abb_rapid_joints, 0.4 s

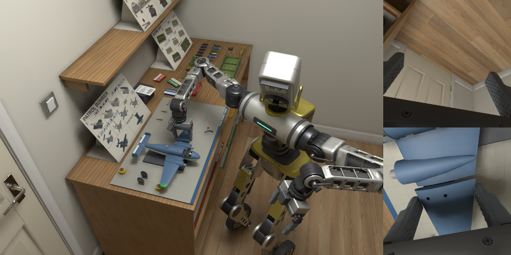R joints 89 106 -101 132 -92 81 -6, 240 -387 83, -5 8 -100, 53 -84 -10, 70. L joints -8 107 29 128 111 -76 15, 359 281 271, 29 -17 -94, 50 86 0, 110. Torso joints 388. Base. Camera 951 565 1228, -46 -58 -67, -76 65 -3
T_ROB_R: MoveAbsJ [89.1,105.9,-101.2,131.9,-92.3,81.4,-6.3], vmax, fine, tool0;
T_ROB_R: g_MoveTo 70.4;
T_ROB_L: MoveAbsJ [-8.1,106.9,28.7,127.8,110.8,-75.8,14.5], vmax, fine, tool0;
T_ROB_L: g_MoveTo 110.0;
Set_torso [388.1];
Set_base [0.0,0.0,0.0];

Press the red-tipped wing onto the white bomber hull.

T_ROB_R: MoveAbsJ [88.2,105.5,-102.2,131.5,-93.4,79.8,-6.2], vmax, fine, tool0;
T_ROB_R: g_MoveTo 60.8;
Set_base [-0.1,-0.1,0.0];
